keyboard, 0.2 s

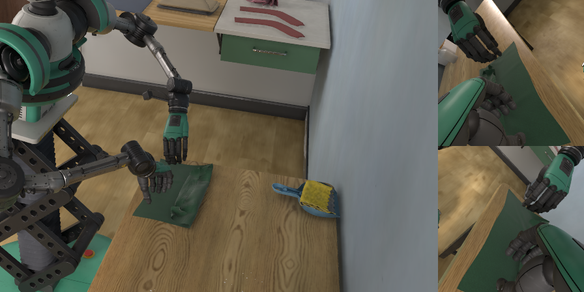R -102 940 1230, 13 99 0, 23 -3 97, 36, tips 15 22 124, 21 72 126, 4 72 126, -13 72 121, -28 75 109. L -58 942 1434, 12 99 -4, 13 3 99, 36, tips 15 -21 124, 21 -72 125, 4 -72 125, -12 -72 122, -28 -74 109. Base. Camera 993, 5 53 85, 100 -9 0

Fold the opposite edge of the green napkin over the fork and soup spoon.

R> a24 f11 w1 k1 q6 j5 L> a25 f10 w10 i2 e5 j4 x1
